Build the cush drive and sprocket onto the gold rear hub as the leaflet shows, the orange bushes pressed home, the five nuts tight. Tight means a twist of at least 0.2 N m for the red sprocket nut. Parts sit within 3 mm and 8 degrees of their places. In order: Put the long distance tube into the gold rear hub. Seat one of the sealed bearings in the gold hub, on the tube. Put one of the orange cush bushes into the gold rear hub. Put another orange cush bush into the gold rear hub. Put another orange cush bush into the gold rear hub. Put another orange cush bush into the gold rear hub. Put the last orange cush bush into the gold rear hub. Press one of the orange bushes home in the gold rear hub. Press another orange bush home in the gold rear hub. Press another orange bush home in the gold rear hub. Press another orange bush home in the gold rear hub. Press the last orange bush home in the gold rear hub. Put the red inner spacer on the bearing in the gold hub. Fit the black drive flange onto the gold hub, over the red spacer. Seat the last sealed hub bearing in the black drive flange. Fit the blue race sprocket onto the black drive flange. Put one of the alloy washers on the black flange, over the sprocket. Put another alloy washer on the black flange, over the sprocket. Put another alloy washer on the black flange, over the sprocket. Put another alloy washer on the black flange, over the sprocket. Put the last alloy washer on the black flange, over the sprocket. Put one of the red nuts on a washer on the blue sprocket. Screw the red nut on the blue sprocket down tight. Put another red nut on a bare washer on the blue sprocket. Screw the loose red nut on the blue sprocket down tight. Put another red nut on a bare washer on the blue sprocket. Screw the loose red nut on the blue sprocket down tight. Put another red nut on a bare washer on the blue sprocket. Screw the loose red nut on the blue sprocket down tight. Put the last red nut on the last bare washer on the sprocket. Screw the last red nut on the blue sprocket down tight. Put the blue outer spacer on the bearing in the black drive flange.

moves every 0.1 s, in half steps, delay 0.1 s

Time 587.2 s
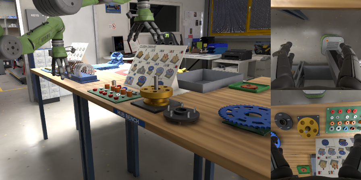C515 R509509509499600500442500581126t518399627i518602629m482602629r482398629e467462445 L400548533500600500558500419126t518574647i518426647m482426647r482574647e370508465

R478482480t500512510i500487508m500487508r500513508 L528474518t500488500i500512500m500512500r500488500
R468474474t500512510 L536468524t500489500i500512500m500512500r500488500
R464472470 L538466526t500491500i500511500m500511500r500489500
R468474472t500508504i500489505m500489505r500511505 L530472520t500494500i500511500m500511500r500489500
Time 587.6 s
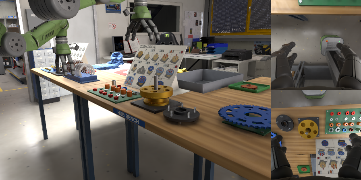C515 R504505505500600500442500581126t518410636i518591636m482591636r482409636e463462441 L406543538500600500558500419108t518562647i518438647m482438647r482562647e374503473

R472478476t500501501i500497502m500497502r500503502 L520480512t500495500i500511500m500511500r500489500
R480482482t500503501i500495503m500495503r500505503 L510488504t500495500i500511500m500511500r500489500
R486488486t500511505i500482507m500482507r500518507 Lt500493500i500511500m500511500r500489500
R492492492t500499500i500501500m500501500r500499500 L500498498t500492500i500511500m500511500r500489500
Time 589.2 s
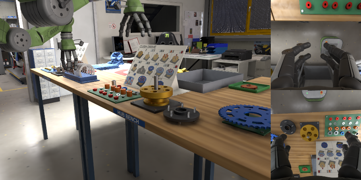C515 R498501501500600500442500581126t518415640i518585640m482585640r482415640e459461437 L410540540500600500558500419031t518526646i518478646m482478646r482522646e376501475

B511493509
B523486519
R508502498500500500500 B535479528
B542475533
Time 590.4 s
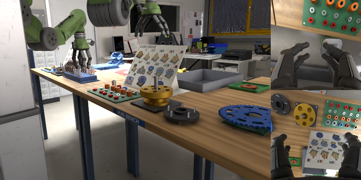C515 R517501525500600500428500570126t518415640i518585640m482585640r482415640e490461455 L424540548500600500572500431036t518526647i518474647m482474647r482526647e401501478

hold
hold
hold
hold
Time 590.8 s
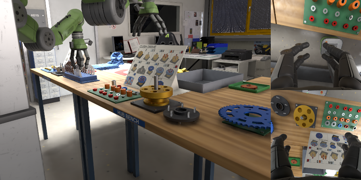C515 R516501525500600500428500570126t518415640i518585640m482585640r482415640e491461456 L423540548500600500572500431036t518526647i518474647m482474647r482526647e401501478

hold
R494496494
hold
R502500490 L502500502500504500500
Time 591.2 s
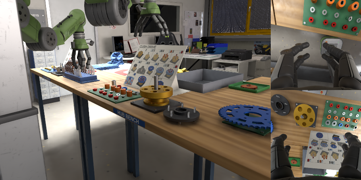C515 R517501525500600500428500570126t518415640i518585640m482585640r482415640e490461456 L424540548500600500572500431036t518526647i518474647m482474647r482526647e401501478

R518506476 L516508516500514500500
R536512456 L530516534500528500500e514502536
R551520434 L544524552502542500500e520498550
R559522419 L551530562502552500500
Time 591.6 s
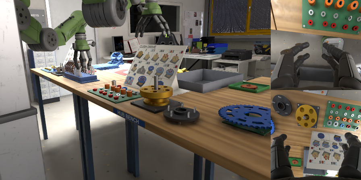C515 R522503519500600501428500570126t518415640i518585640m482585640r482415640e492464449 L428542554500600499561500421036t518526647i518474647m482474647r482526647e404501485

R561522411 L553532566502556498500
R561522411e516528450 L555530568502558498500e518508540
R561524413 L555532570502558498500
R561524413 L555532570502558500500
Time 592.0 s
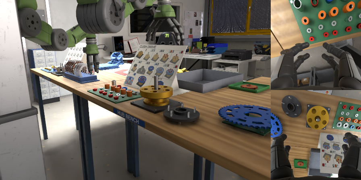C515 R535508501500600501428499570126t518415640i518585640m482585640r482415640e495470437 L439550568500600500524500403036t518526647i518474647m482474647r482526647e412502500

R563522413 L557530570502556500500
R563524413 L553530566502554498500
R561524413e510506480 L549524560502550498500e535500562
R561524413 L540518550504544498500
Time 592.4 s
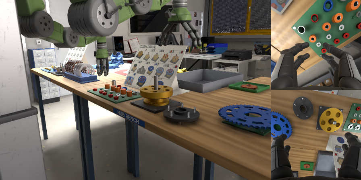C515 R548513483500600501428499570126t518415640i518585640m482585640r482415640e498473427 L451557583500600498483498401036t518526647i518474647m482474647r482526647e420500515

R561524411 L532512542504536498500
R559524413 L524510532502528498500
R559522413 L518506522502520500500
R559526415 L512502512502512500500
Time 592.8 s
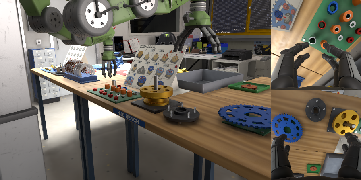C515 R562518464500600501428499570126t518415640i518585640m482585640r482415640e501477419 L458560592500600499460499408036t518526647i518474647m482474647r482526647e425496523

R557534419 L504500504
R553544426
R547556434
R539564442 L500498498
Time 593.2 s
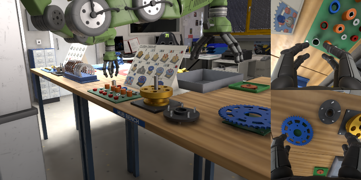C515 R574527447500600501428499570126t518415640i518585640m482585640r482415640e506482414 L459561593500600499456499410036t518526647i518474647m482474647r482526647e425495524

R532570454
R524568464498500498500
R516552476
R508532486
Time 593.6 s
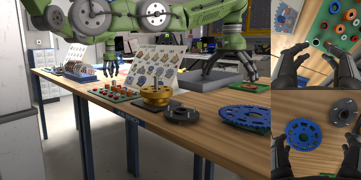C515 R581542438499600500428500570126t518415640i518585640m482585640r482415640e508489412 L459561593500600500457500410036t518526647i518474647m482474647r482526647e425495524

R504512492
hold
hold
hold
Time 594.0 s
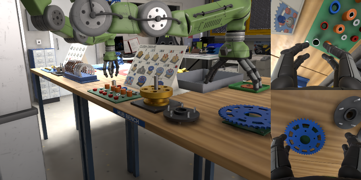C515 R582545437500600500428500570126t518415640i518585640m482585640r482415640e509490412 L459561593500600500457500410036t518526647i518474647m482474647r482526647e425495524

hold
hold
R496498502
hold
hold
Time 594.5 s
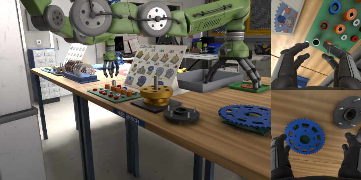C515 R581545437500600500428500570126t518415640i518585640m482585640r482415640e508490412 L459561593500600500457500410036t518526647i518474647m482474647r482526647e425495524

hold
L496510500
L494524500
L492536500
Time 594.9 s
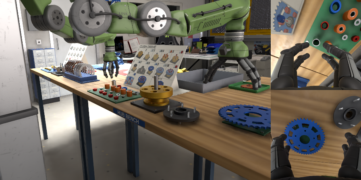C515 R581545437500600500428500570126t518415640i518585640m482585640r482415640e508490412 L459563593500600499457500410036t518526647i518474647m482474647r482526647e425496524

L494540500
L496532498
L498520496
L498510496
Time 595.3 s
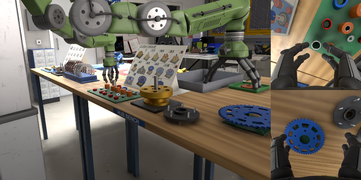C515 R581545437500600500428500570126t518415640i518585640m482585640r482415640e508490412 L458571594500600499457499410036t518526647i518474647m482474647r482526647e425497525

hold
hold
Lt500496500i500503500m500503500r500497500
Lt500494500i500505500m500505500r500495500
Lt500494500
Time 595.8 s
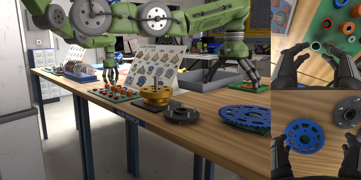C515 R581545437500600500428500570126t518415640i518585640m482585640r482415640e508490412 L458571594500600500457500410031t518523647i518476647m482476647r482524647e425497524

Lt500494500i500505500m500505500r500495500
Lt500494500i500505500m500505500r500495500
Lt500499500i500502500m500505500r500495500
Li500500499m500505500r500495500
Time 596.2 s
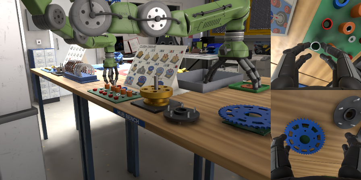C515 R581545437500600500428500570126t518415640i518585640m482585640r482415640e508490412 L458571594500600500457500410024t518518647i518479647m482482647r482518647e425497524

Li500500499m500505500r500495500
Lm500505500r500495500
Lm500505500r500495500
Lm500505500r500495500
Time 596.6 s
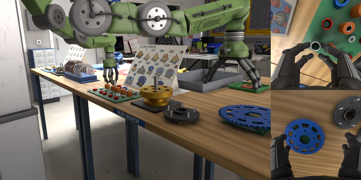C515 R581545437500600500428500570126t518415640i518585640m482585640r482415640e508490412 L458571594500600500457500410025t518519647i518478646m482487647r482513647e425497524

Lm500505500r500495500
Lm500505500r500495500
Lm500505500r500495500
Lt500497499i500501500m500501499r500499499
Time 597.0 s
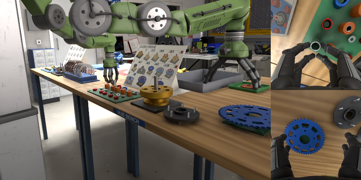C515 R581545437500600500428500570126t518415640i518585640m482585640r482415640e508490412 L458571594500600500457500410025t518519647i518478646m482492647r482508647e425497524

Lt500493498i500508498m500506497r500494497
Lt500489496i500514496m500512494r500488494
Lt500488495i500518493m500515492r500485492
Li500517494m500514493r500486493
Li500517494m500514493r500486493
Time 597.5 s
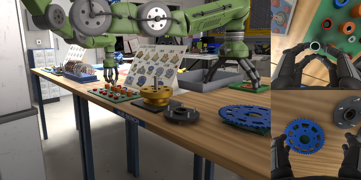C515 R581545437500600500428500570126t518415640i518585640m482585640r482415640e508490412 L458571594500600500457500410021t518517646i518479646m482495645r482505645e425497524

hold
Lt500489496
hold
L498494498
L498474498
L500452496
L506434488
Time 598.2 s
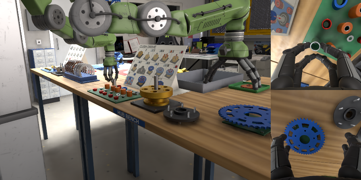C515 R581545437500600500428500570126t518415640i518585640m482585640r482415640e508490412 L458566594500600500457500410021t518517646i518479646m482495645r482505645e425497524

L514426474
L530434448
L545448426
L555462412
